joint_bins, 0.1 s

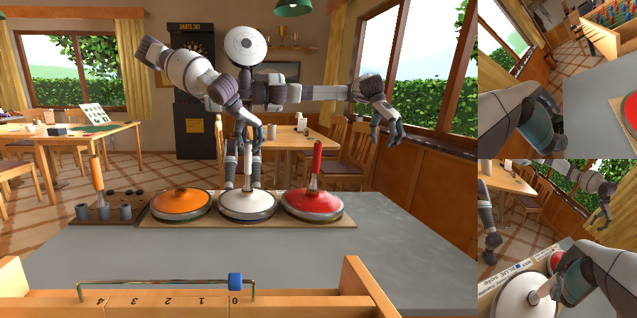R joints 145 28 -124 94 -30 55 103, 683 0 282, 0 -2 -100, -40 92 -2, 23, tips 21 38 153, 30 83 155, 5 78 154. L joints 112 93 -78 116 66 -68 47, 623 571 302, -1 0 -100, -94 -34 1, 50, tips 22 -23 153, 30 -93 154, 6 -93 154. Torso joints 404. Base. Camera 1563 -43 505, -96 1 -29, 1 100 1

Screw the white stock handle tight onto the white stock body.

140 127 114 139 125 102 158 47 127 126 128 128 131 128 128 129 128 128 128 128 128 128 128 128 107 128 128 128 128 128 128 128 128 128 128 128 128 128
